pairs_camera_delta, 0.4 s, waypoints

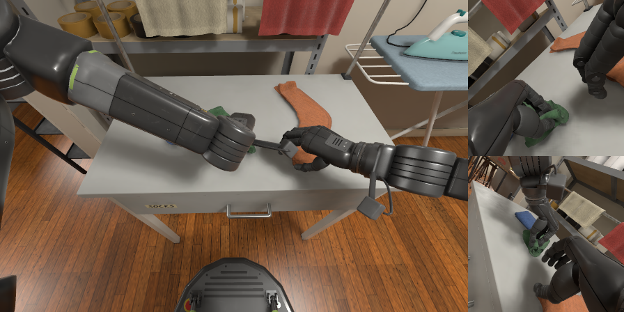R 141 5 454, -34 26 90, -67 -74 -4, 40, tips 15 19 125, 21 74 125, 4 75 125, -13 75 122, -27 77 109. L 30 -37 513, 4 39 92, -18 91 -38, 3, tips 14 -34 125, 21 -52 126, 5 -53 125, -13 -49 122, -28 -49 110. Base. Head 0 46. Camera 1251, 0 -57 -82

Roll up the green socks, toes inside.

R: position x=+0 y=+0 z=+0 rotation rx=-0.4 ry=+0.5 rz=-0.2 thumb thumb_x=+0 thumb_y=+0 thumb_z=-1 index index_x=+0 index_y=+0 index_z=+0 middle middle_x=+0 middle_y=+0 middle_z=+0 ring ring_x=+0 ring_y=+1 ring_z=+0 little little_x=+0 little_y=+0 little_z=+0 | L: position x=+6 y=+2 z=-11 rotation rx=-8.1 ry=-1.7 rz=-0.5 grip=-3 thumb thumb_x=+6 thumb_y=-39 thumb_z=-20 index index_x=-3 index_y=+21 index_z=-10 middle middle_x=+0 middle_y=+11 middle_z=-6 ring ring_x=+1 ring_y=+2 ring_z=-1 little little_x=+0 little_y=+0 little_z=+0 | base forward=+0 left=+0 turn_left=+0.0
